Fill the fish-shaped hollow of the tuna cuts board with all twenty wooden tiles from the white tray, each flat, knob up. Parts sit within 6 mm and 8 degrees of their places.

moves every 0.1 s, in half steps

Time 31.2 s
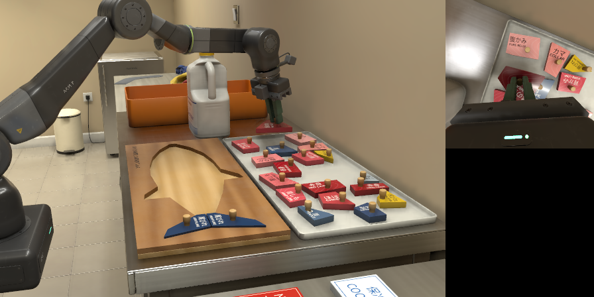C517 R536583584520597516561500421013e443507538

R453482397500548500500
R454492399500564500500
R457498404498574501500
R459498410498576501500
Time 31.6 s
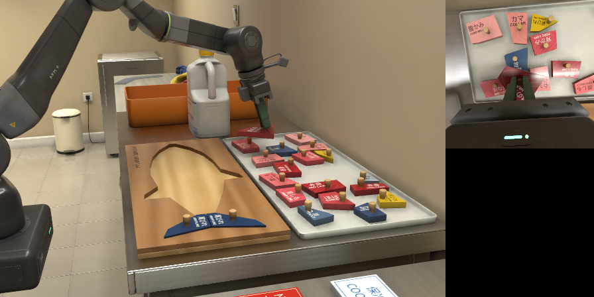C517 R526582563525597504518500402013e433491528

R460498413500576500500
R460498413500576500500
R460498411500576500500
R460500412500576500500
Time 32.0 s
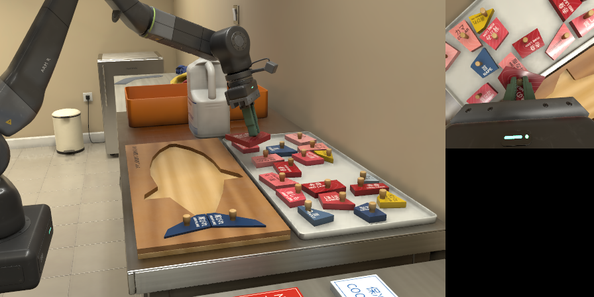C517 R518582544524597490462500407013e427484522

R460498411500576500500
R460498413500576500500
R460498412500576500500
R460498413500576500500
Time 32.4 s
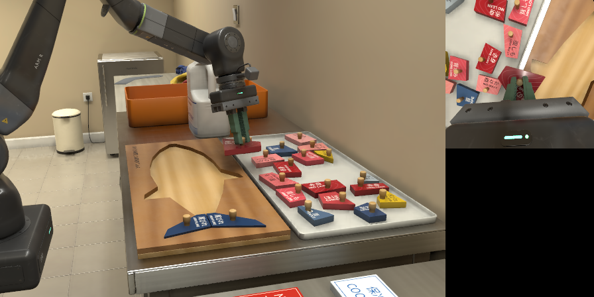C517 R509582526515597479418500442013e424480516

R460498412501578502500
R458498414501576502500
R458498414500576500500
R458498414498576501500
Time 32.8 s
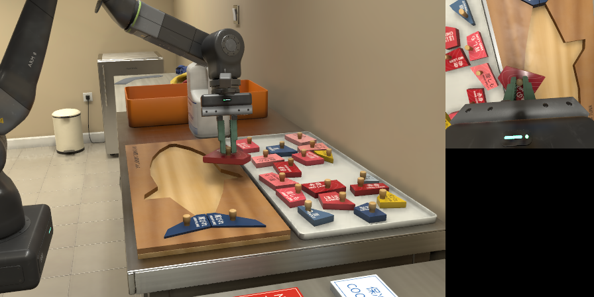C517 R501582507501597475400500496013e423478509

R460498412500576500500
R457500410500576500500
R453500403500568500500
R452504399500558500500
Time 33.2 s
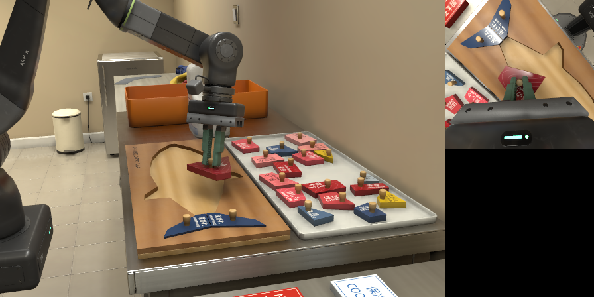C517 R491582487488597478412500548013e421475500

R456516406498538501500
R463528425498520501500
R478536456
R491534484
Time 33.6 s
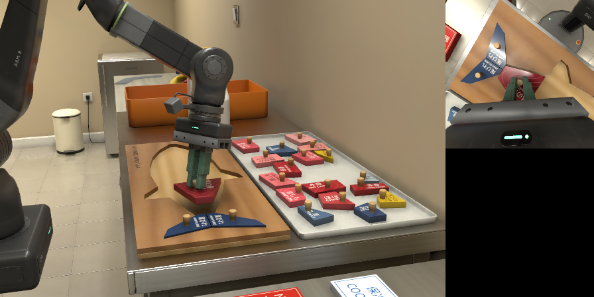C517 R485589473485597480420500560013e422475493

R498522499
R498506501500500500500
R498498501
hold
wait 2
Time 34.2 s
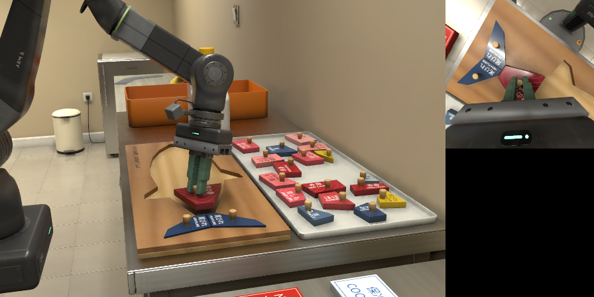C517 R485591473485597479420500560013e423476493

R499500502
R497500503
hold
hold
R498498501
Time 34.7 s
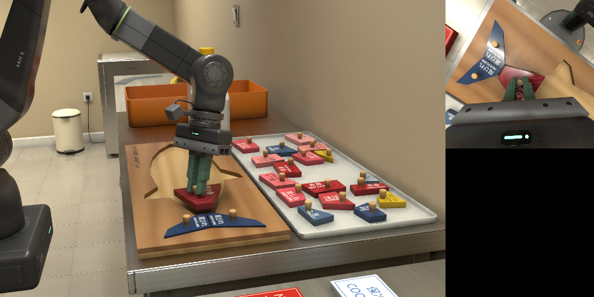C517 R485591474485597479420500560013e423476494

hold
R498500501
R498502501
R498506501
R498508501
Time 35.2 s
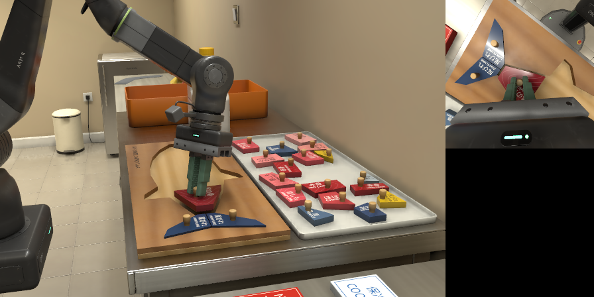C517 R485592474485597479420500560013e424476494

R498508501
R498508499
R499508496
R500506494
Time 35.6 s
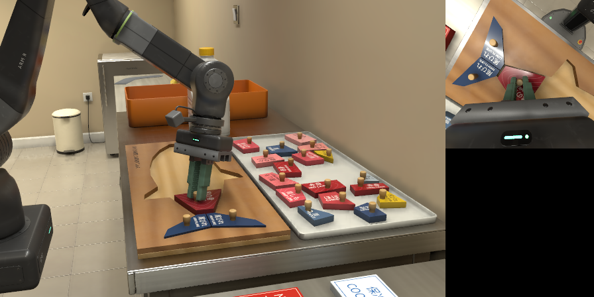C517 R486594473485597479420500560013e425477494

R500504494
R500502492
R498502492
R499502496
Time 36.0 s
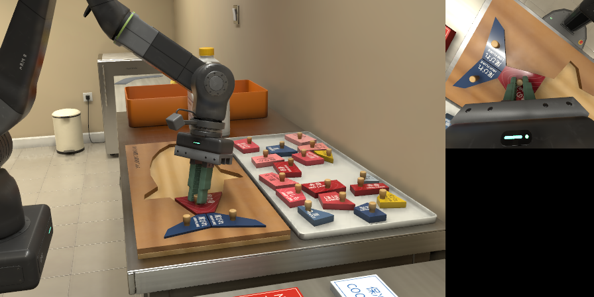C517 R486595472485597479420500560013e426477493

R498502499499500498514
hold
R498500499500500500500
hold
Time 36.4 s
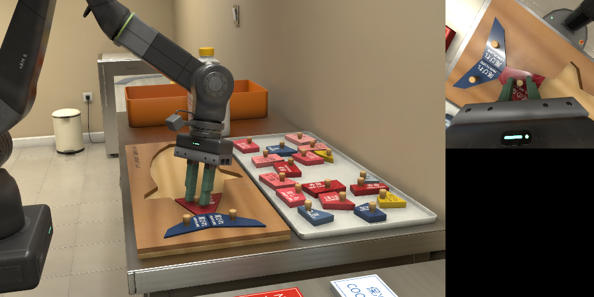C517 R486595472485597479420500559027e426477493

hold
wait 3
R498482501
R502462501
R521450503500498500500
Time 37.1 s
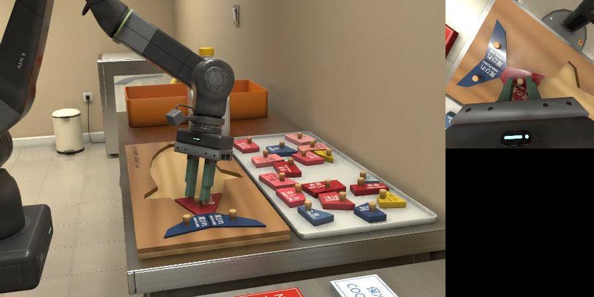C517 R486592472485597479420500559027e424476493

R547452504498494501500
R579466508496478501500
R602482510495460503500
R613494513491444505500
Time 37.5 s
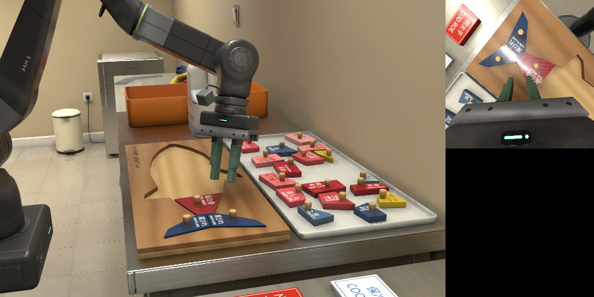C517 R502584473487596475411500546027e431480495

R617498512488432503500
R617498512488426501500
R615498510489426499500
R615498512489426497500
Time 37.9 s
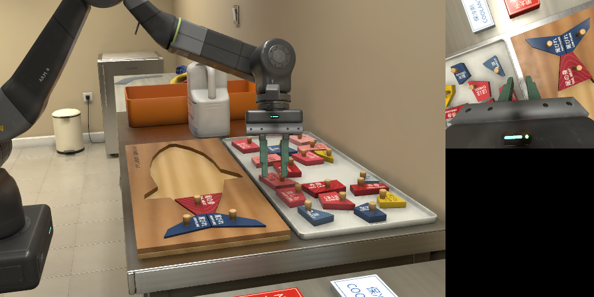C517 R528584476502593464400500495027e443490499

R617498512489426497500
R617500512488426495500
R617500510490426492500
R617498510491428490500
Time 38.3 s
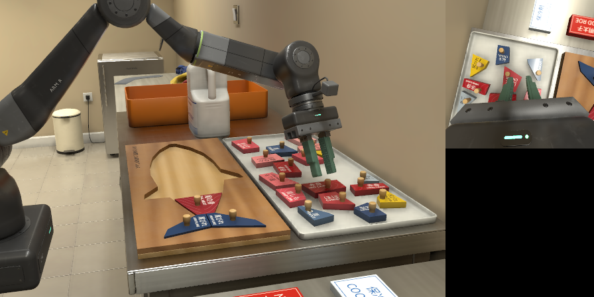C517 R553584479524590464417500444027e452500501

R616500508491432490500
R608506508494450491500
R594514510498468494500
R564520508499482496500
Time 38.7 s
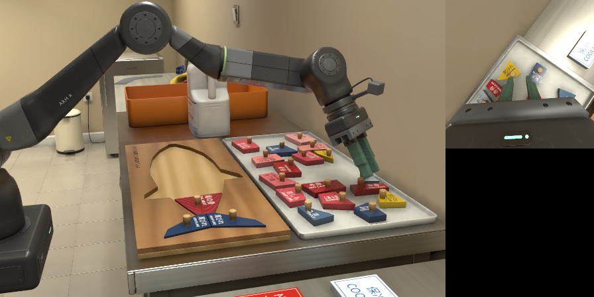C517 R576586481541587472444500417027e463514500

R536522503
R515512500
hold
hold
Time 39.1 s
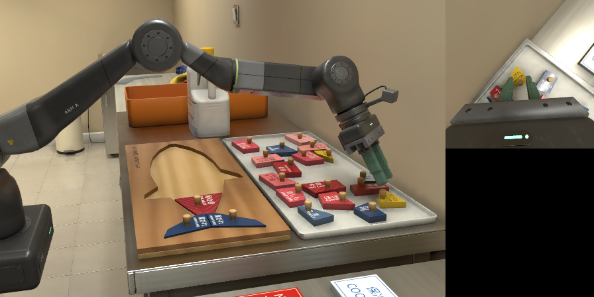C517 R581589481542587473446500416027e466520500

hold
R498518501
R498536501
R498538501
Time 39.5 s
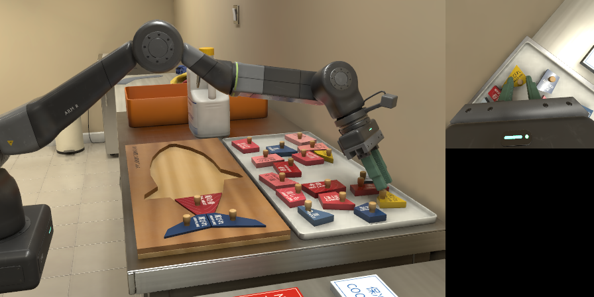C517 R581593481542586473446500416027e467521500

R498524501
R498510501
hold
hold
R496498499500500500473
